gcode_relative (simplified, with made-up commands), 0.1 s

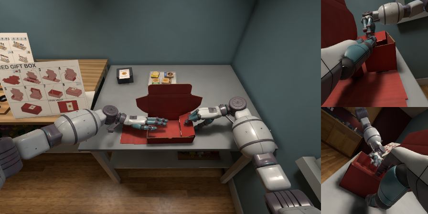R 587 -177 59, -1 55 -84, -2 84 55, 33, tips 21 22 153, 21 96 155, 9 54 93. L 564 67 -11, -25 -48 -84, -26 87 -41, 35, tips 73 -128 90, 37 -177 119, 6 -189 126. Base. Head 0 48. Camera 103 -1 748, 67 0 -74, 0 -100 0

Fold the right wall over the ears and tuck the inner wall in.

T1 G91 G1 X-0.2 Y3.4 Z-2.8 A0.0 B0.0 C0.0 S31.7
T2 G91 G1 X0.0 Y0.0 Z0.0 A0.0 B0.0 C0.0 S39.7
T2 M100 (thumb) 1.0 0.8 0.4
T2 M100 (middle) 0.2 -0.3 -1.4
